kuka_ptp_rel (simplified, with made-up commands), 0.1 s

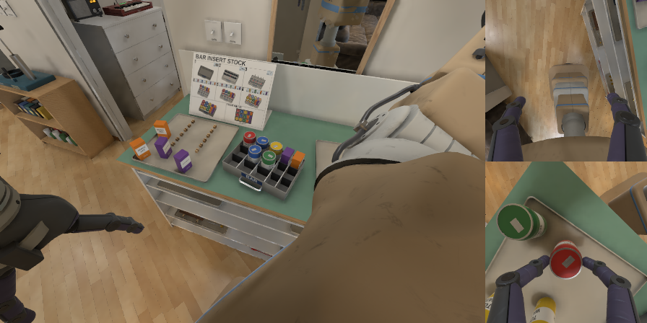R joints 23 121 -115 101 -7 20 17, -90 -633 87, -11 7 -99, 53 85 0, 49, tips 0 -33 145, 0 32 146. L joints 123 -3 -87 101 -84 31 -73, 283 24 310, 0 0 -100, 0 -100 0, 126, tips 0 75 146, 0 -74 147. Torso joints 502. Base. Head -50 48. Camera 69 -64 610, 43 -51 -75, -77 -64 0

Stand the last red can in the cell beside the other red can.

R: PTP_REL {A1 -0.14, A2 0.22, A3 0.19, A4 0.08, A5 -0.08, A6 0.15, A7 -0.03}
R: GRIP(32.6)
